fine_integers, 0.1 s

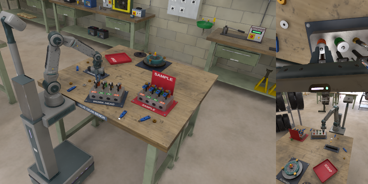R 409 -175 1106, 0 0 -100, 41 -91 0, 15. Base. Camera -781 -1297 2050, 72 42 -55, 54 -84 6
40873,-17493,110590,30709,6541,10,1527,0,0,0

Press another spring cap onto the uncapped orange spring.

40792,-17520,109687,30722,6536,-174,1532,-1,-1,-1
